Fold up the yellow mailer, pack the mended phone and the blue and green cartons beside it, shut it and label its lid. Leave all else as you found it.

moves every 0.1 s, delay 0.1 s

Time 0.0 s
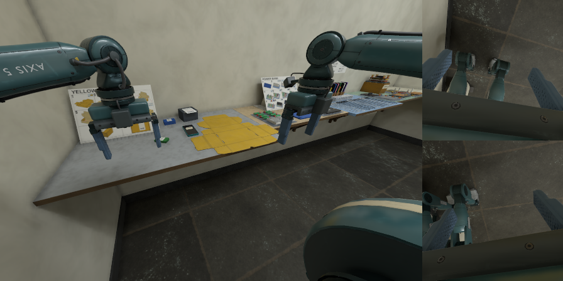C530 R563555336500600500590501544110e612510279 L450557324500600500590500544110e409515263 E474530

hold
R500497500 L500497500
R500490500e500491500 L500490500e500491500
R500482500e500482500 L500482500e500482500
R500477500e500477500 L500477500e500477500
R500477500e500477500 L500477500e500477500
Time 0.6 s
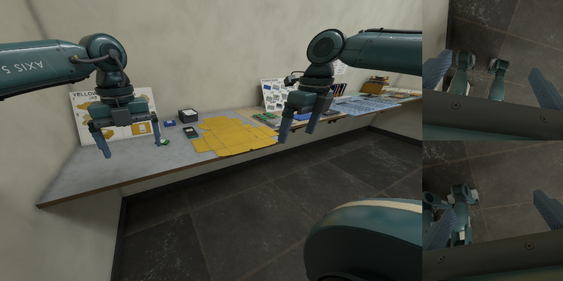C530 R563554336500600500590501544110e611511279 L450556324500600500590500544110e409516263 E474530

R500480500e501479500 L500480500e500479500
R500487500e501485500 L500487500e499485500
hold
L500500500
hold
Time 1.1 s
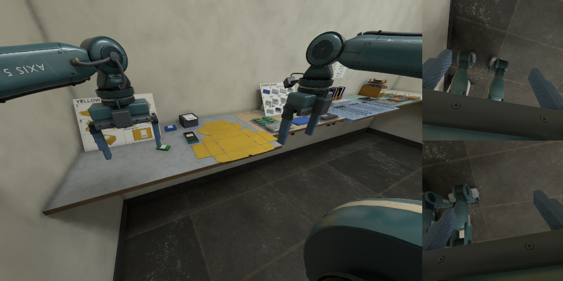C530 R563556336500600500590501544110e612510279 L450558324500600500590500544110e409516263 E474530

hold
hold
E506503
E526516
E556533
E582549
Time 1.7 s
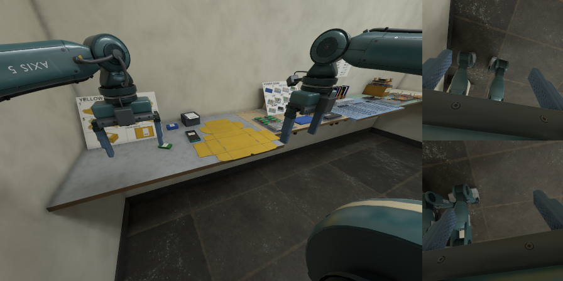C532 R569554332500600500592501539110e614509273 L456556327500600500592500539110e411515268 E477532

E592554
E578546
E549529
hold
hold
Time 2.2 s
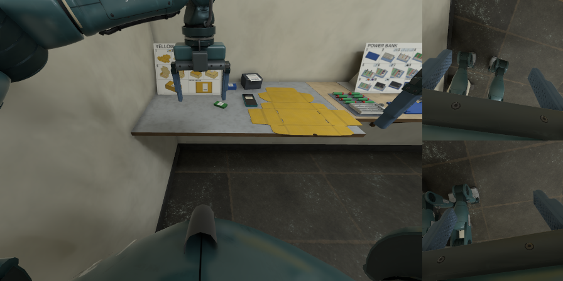C545 R605548299499600500600501501110e625503227 L499550337500600500600500501110e435509299 E499545

hold
hold
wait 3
B501498500
B502495500
B504492500
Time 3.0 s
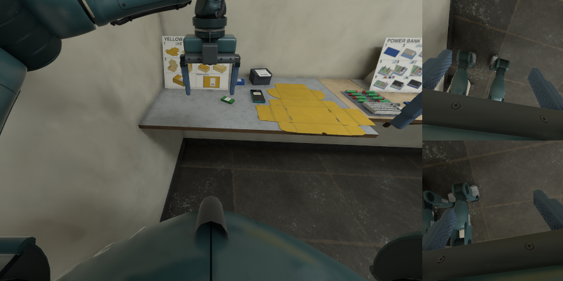C546 R607548298500600500600500500110e625503225 L500550337500600500600500499110e437508301 E500546

B505490499
B507487499
B508484499
B509481499
B510479499
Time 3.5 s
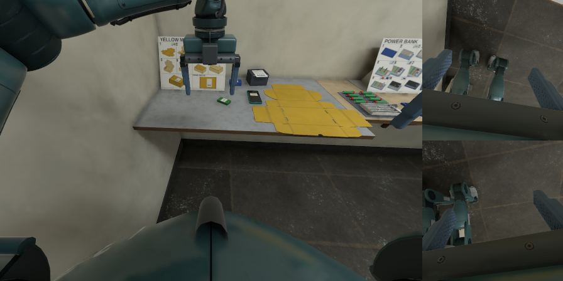C546 R607548298500600500600500500110e626503225 L500550337500600500600500499110e437508301 E500546

B512476499
B513474498
B514472498
B515470498
B516468498
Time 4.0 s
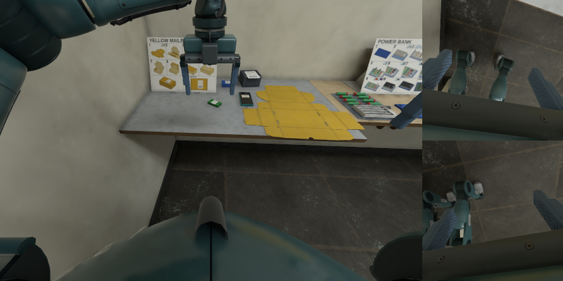C546 R607548298500600500600500500110e625503225 L500550337500600500600500499110e436508301 E500546

B517466498
B517465498
B518464498
B519462498
B519461498
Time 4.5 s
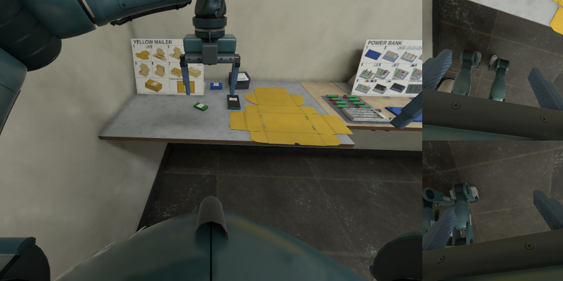C546 R607548298499600500600501500110e627503226 L500550337500600500600500499110e438508302 E500546

B519461498
B520460498
B520460498
B520460498
B520460498
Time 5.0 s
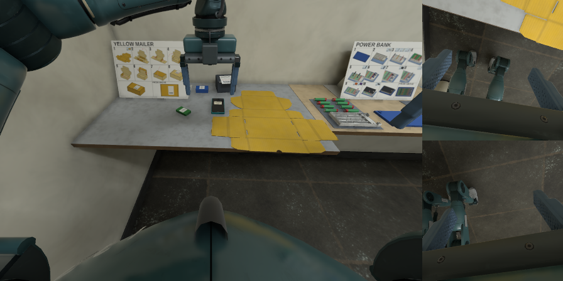C546 R607548298499600500600501500110e627503226 L500550337500600500600500499110e438508301 E500546

B519460498
B519461497
B519462497
B519463498
B518464498
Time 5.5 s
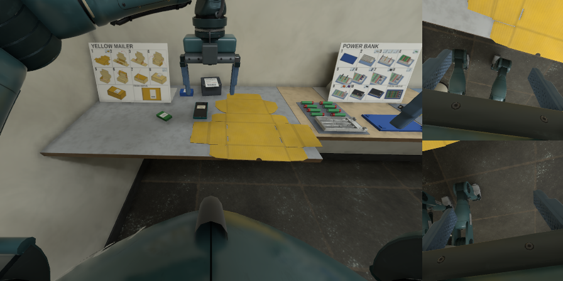C546 R607548298499600500600501500110e627503226 L500550337500600500600500499110e438508301 E500546

B517465498
B516467498
B515469499
B515470499
B514472498
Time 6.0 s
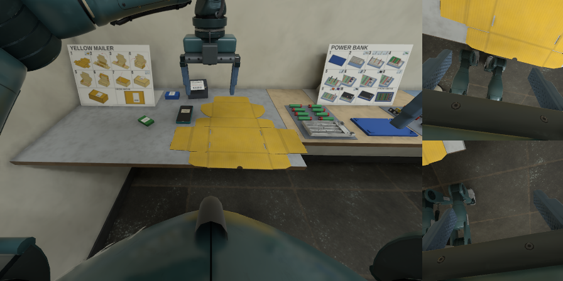C546 R607548298499600500600501500110e626503226 L500550337500600500600500499110e438508301 E500546

B513475498
B511477499
B510480499
B509482499
B508485499
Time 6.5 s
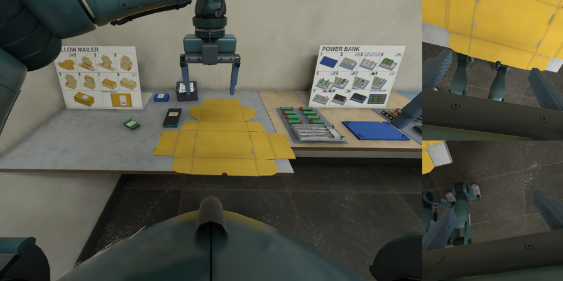C546 R607548298499600500600501500110e625503225 L500550337500600500600500499110e436508300 E500546

B506487499
B504490499
B503493500
hold
hold
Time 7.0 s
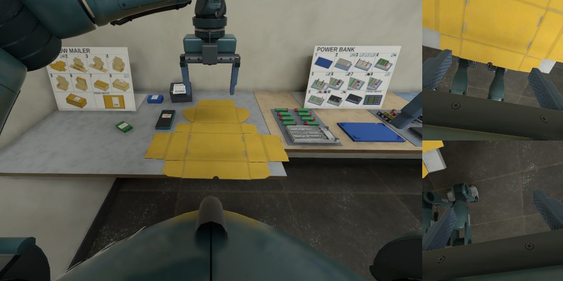C546 R607548298499600500600501500110e625503225 L500550337500600500600500499110e436508300 E500546

hold
hold
hold
hold
L488521505500507500500
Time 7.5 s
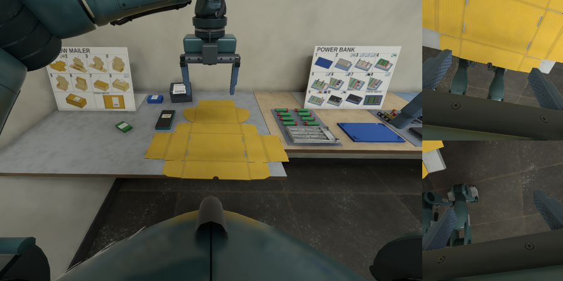C546 R607548298499600500600501500110e625503225 L500550337500600500600500499110e436508300 E500546

L476543510500514501500
L470553513500516501500
L471551512500517501500
L472551511500517501500
L474548511500515501500
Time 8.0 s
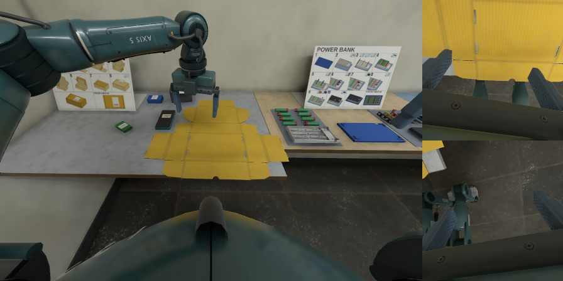C546 R607548298499600500600501500110e625503225 L486576343498600500596502471110e424522303 E500546

L483530507500509501500
L494510502
L500500500501501500500
hold
hold
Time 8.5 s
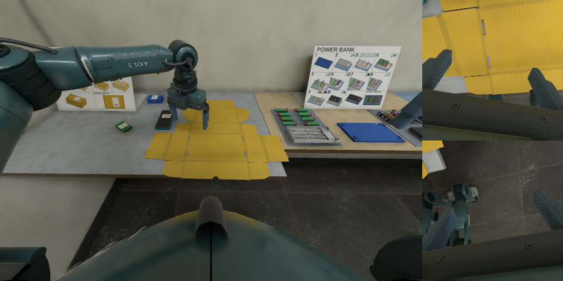C546 R607548298499600500600501500110e625503225 L482583345498600501593502462110e421526303 E500546

hold
R500501500
R501503500500500501500
R502507499501500503500
R503510499502500505500
R503513500502500506500
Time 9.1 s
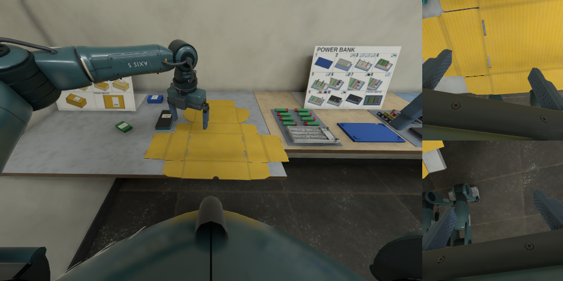C546 R607551297495600501600505500110e627507224 L482583345498600501593502463110e421526303 E500546

R501517501502499508500
R498521503502498509500
R494525504502496510500e511532502
R489527507502495511500e511537507
R482528510503493511500e510542511
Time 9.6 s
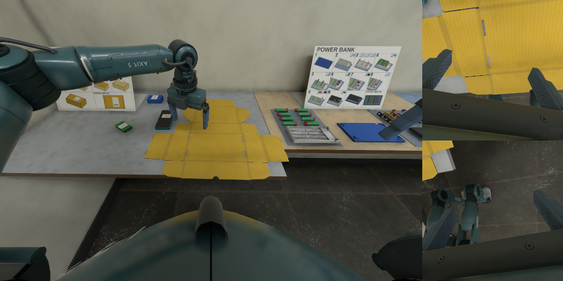C546 R606561299480598504598520504110e632523224 L482583345498600501593502463110e421526303 E500546

R474529513503490511500e508543517
R466527516503488511500e504540524
R458525519503486511500e501538530 Le502496499
R451522520504483510500e498535536
R444516520505481508500e493528542
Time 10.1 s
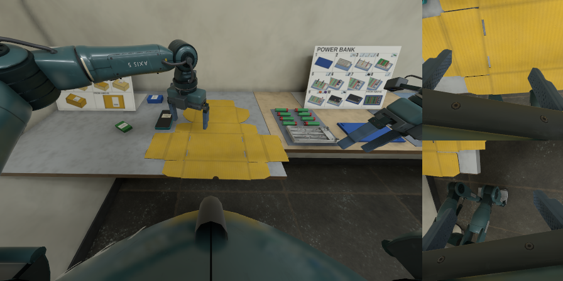C546 R588576307459591503588539526110e634544238 L482583345498600501593503463110e421525303 E500546

R439512517506479505500e488523547
R435507515507477503500e484516550
R434504511507476501500e479507553
R436501507508476498500e476498552
R440500502508475496500e474490549
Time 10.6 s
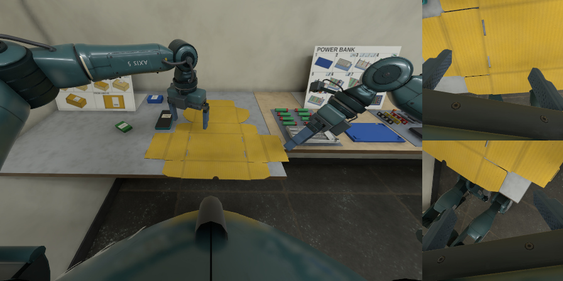C546 R551580315455589493564537567110e625551266 L482583345498600501593503463110e421525303 E500546

R444499498509476494500e472484545
R450499496509477492500e470479541
R457500494510478490500e468474537
R465502494510480489500e469471530
R472503494509482489500e471471524
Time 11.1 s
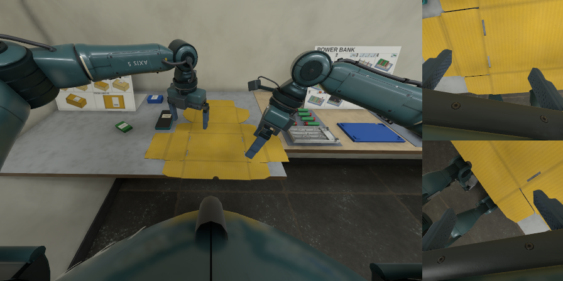C546 R525581313474596493533516593110e608539287 L482583345498600501593502463110e421525303 E500546

R479503494509484489500e471471519
R484503495508486489500e472472515
R489503497507488489500e475474511
R493503499506490491500e479477507
R495502499506493492500e483481505
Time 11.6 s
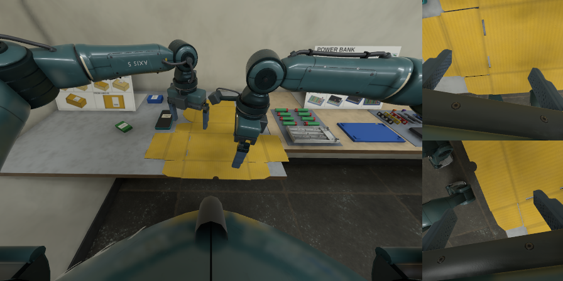C546 R517583311494600503509498600110e594524295 L482583345498600501593502463110e421525303 E500546

R497501500504495494500e487486503
R499501500503496496500
hold
R500500500
hold
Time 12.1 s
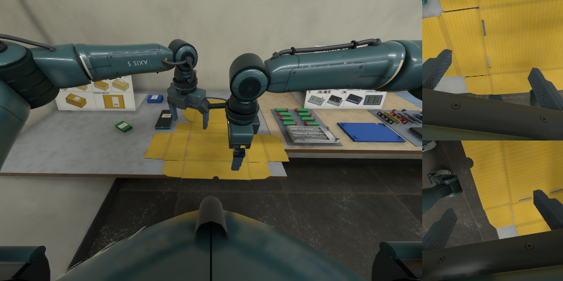C546 R516583311500600508503492600110e591520296 L482583345498600501593502463110e421525303 E500546

hold
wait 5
R495519502500500500490 L505519508
R490538503e487515510 L511539516
R488546504 L513549520
R489543504500501500500 L512546518
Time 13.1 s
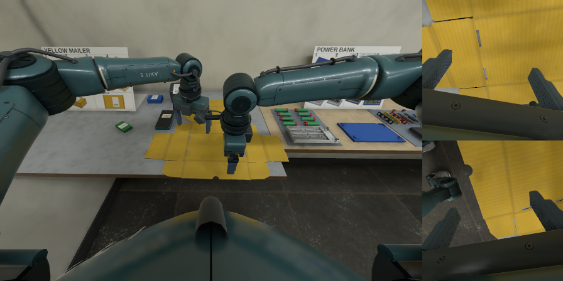C546 R512598312500600507503493600100e586526299 L486599352498600500593502463110e427533306 E500546

R492537502 L509539512
R496531502500500500500 L504532506
R499523502 L500525501
R500515503 L498521498
R500508506 L498516498500500501500
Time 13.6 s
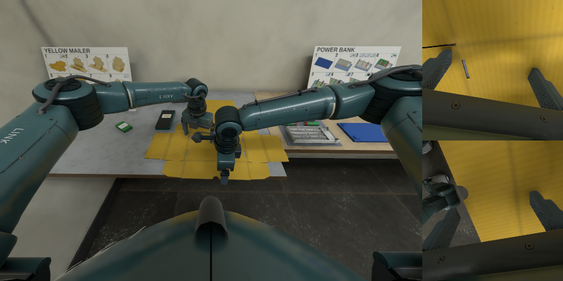C546 R511611314501600507504493600100e583535303 L488611355500600501593501463110e431541308 E500546

R500504510
R500501512
R500500512
hold
hold
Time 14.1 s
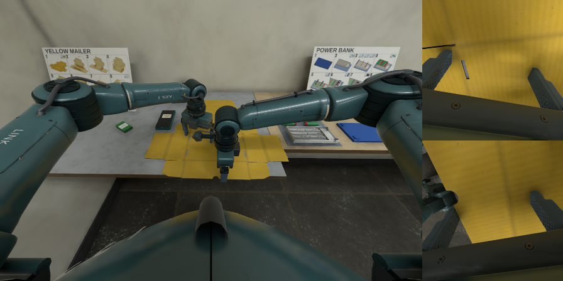C546 R511612317501600506503494600101e582536303 L488611355500600501593500463110e431541308 E500546

hold
R500498507
R500495506
R500491507e501491499
R500489507
R500488507
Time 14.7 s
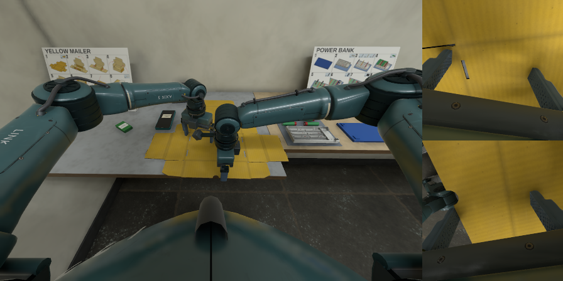C546 R511610317501600506503494600101e582534303 L488610355500600501593500463110e431541308 E500546

R500487508
R500487509
R500488509
R500492508
hold
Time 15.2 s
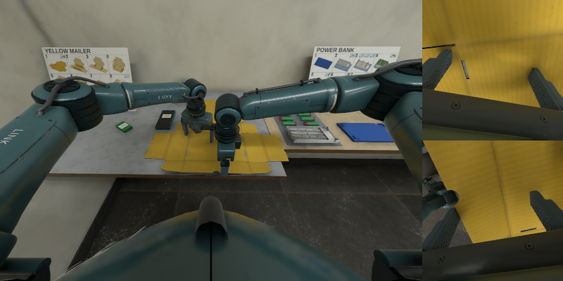C546 R511604319501600506503494600101e583531302 L488610355500600501593500463110e431541308 E500546

hold
hold
R500504498
R500510492
R500516492
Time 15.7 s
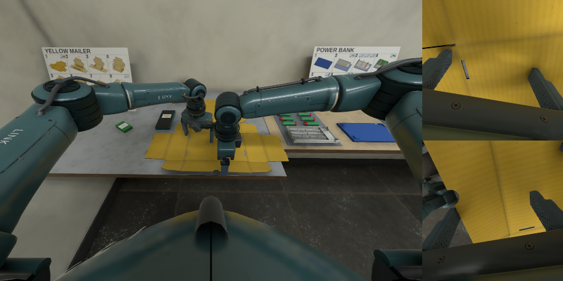C546 R511606317501600507504493600100e583532302 L488610355500600501593500463110e431541308 E500546

R500518496
R500513502
R500503508500500501500
R501487512500500503500
R502473515500500507500e515487493
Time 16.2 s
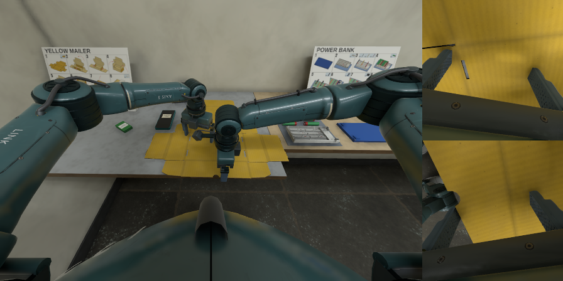C546 R511610317500600507504493600101e584534302 L488610355500600501593500463110e431541308 E500546

R505468522501500511500
R509471526501500515500
R513477530501500517500
R514483533501500517500
R514493536501500516500
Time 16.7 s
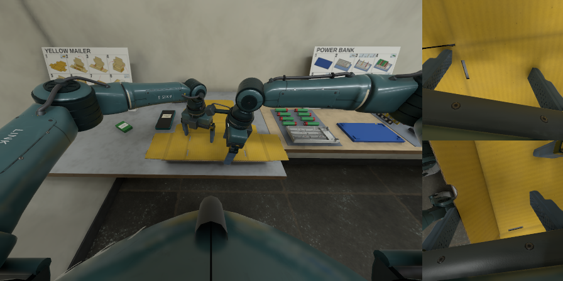C546 R515595329473596507505494600101e599534295 L488610355500600501593500464110e431541308 E500546

R514501537501500514500
R512510536501501509500
R511516534e496510503
R508525527e490509507
R504527522
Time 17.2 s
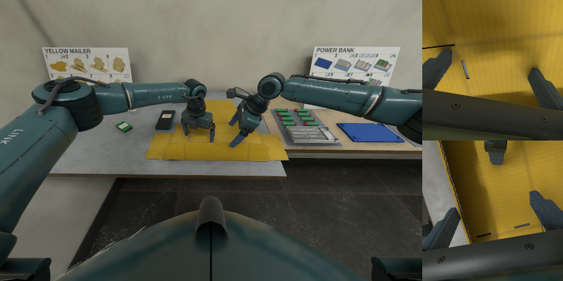C546 R521599345459591508507494600100e601541294 L488611355500600501593500463110e431541308 E500546

R501528514
R502530511
R502529510
R502526507503500498500
hold
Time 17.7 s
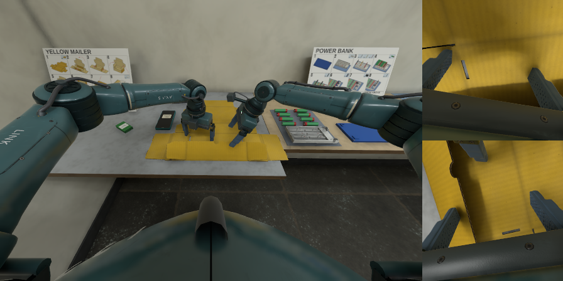C546 R521604349458591504506498600101e598545296 L488611355501600502593500464110e431542308 E500546

R502522506
hold
hold
hold
hold
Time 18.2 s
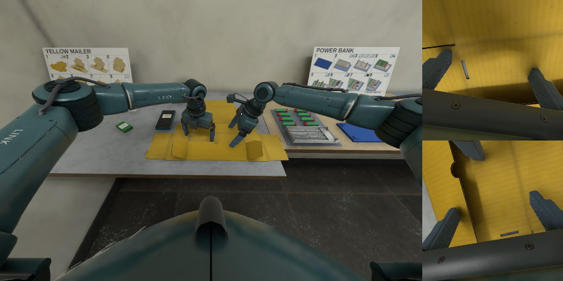C546 R521606350458591505507497600100e598545296 L488611355500600501593500463110e431541308 E500546

hold
hold
hold
hold
R501495494
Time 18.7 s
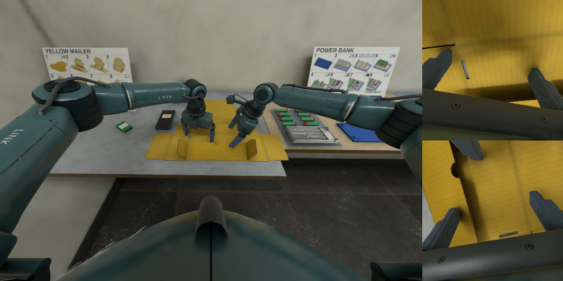C546 R521606350459591507507496600100e598545296 L488611355500600501593500464110e431541308 E500546

R501478485
R497471475
R495471468e514480490
R503467468e519478485
R513463473
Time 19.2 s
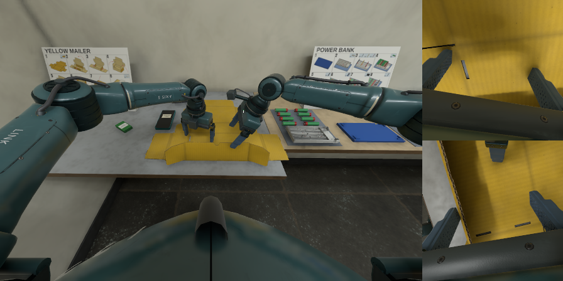C546 R520594338460591508506494600100e605537290 L488611355500600501593500463110e431541308 E500546

R512475484500500500500
R504491495
hold
hold
hold
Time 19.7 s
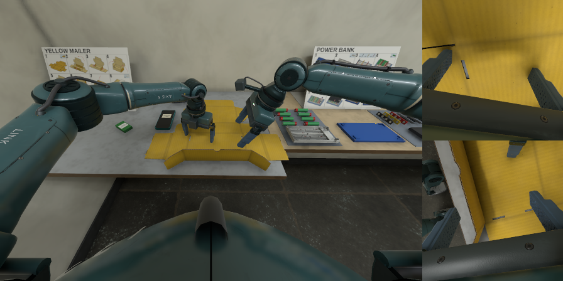C546 R524584332460591509507493600100e609534287 L488610355500600501593500463110e431541308 E500546

hold
R500502502
hold
R499502502
hold
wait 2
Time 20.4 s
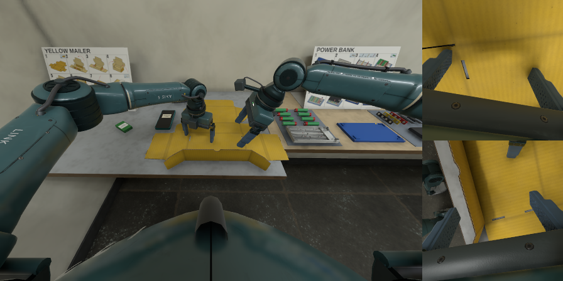C546 R523585332460591509507493600100e609534287 L488610355500600501593500463110e431541308 E500546

R512504481500500492460
R523507460500500484460
R527508451500500481460
R527510452500500481466e507486490
R527513454500500481500
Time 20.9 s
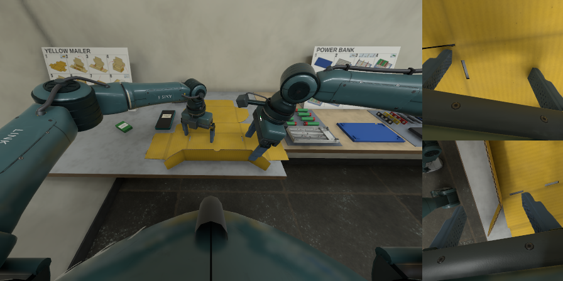C546 R534588313484598509504491600071e613529282 L488610355500600501593500463110e431541308 E500546

R524519459500500482500
R515534475499500489500
R508547493
R509545507
R513534515e504513497
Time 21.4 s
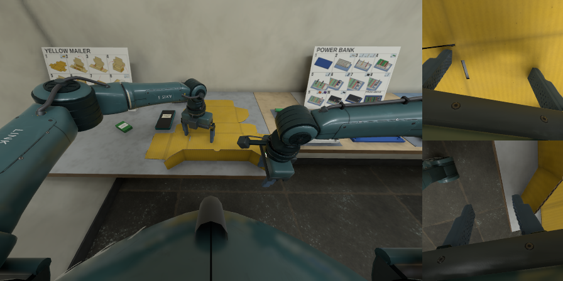C546 R542607303500600508503492600055e614535282 L488610355500600501593500463110e431541308 E500546

R517518524
R517506532
R510501537
R500500538
R486500533
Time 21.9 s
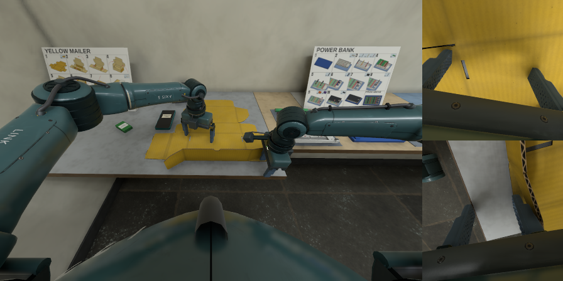C546 R547610318500600508503492600054e613536283 L488611355500600501593500463110e431541308 E500546

R474499526
R466498517e469496525
R462497510500500501500
R461496501496499508500
R463495496492499515500
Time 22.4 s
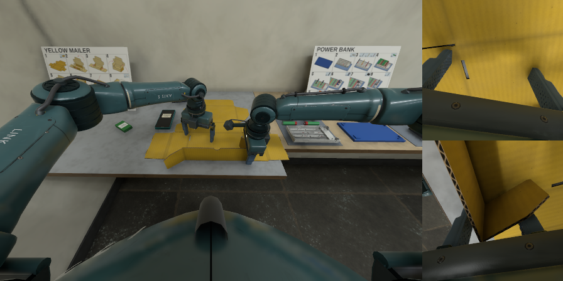C546 R528608325492600504503496600055e600536294 L488610355500600501593500463110e431541308 E500546

R477497496493499512500
hold
hold
R500502501500500501500
hold
